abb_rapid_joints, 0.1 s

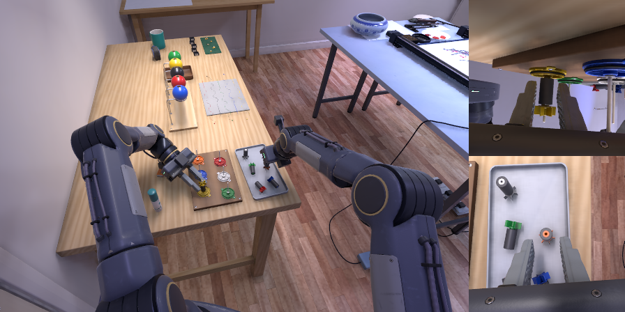R joints -30 74 2 53 -19 35 -5, 636 186 73, 35 35 -87, 71 -71 0, 29. L joints 43 59 5 60 20 94 38, 457 363 40, -14 -86 -49, 99 -16 0, 23. Torso joints 508. Camera 46 38 722, 62 30 -73, 44 -90 0
T_ROB_R: MoveAbsJ [-29.6,74.4,2.3,52.8,-18.9,35.1,-5.3], vmax, fine, tool0;
T_ROB_R: g_MoveTo 28.8;
T_ROB_L: MoveAbsJ [43.4,59.3,5.2,60.2,19.9,94.0,38.4], vmax, fine, tool0;
T_ROB_L: g_MoveTo 23.0;
Set_torso [508.0];

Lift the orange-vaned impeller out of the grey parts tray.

T_ROB_R: MoveAbsJ [-29.4,76.9,2.4,50.0,-18.9,35.3,-5.6], vmax, fine, tool0;
T_ROB_L: MoveAbsJ [43.7,58.7,5.1,57.5,19.9,97.2,39.2], vmax, fine, tool0;
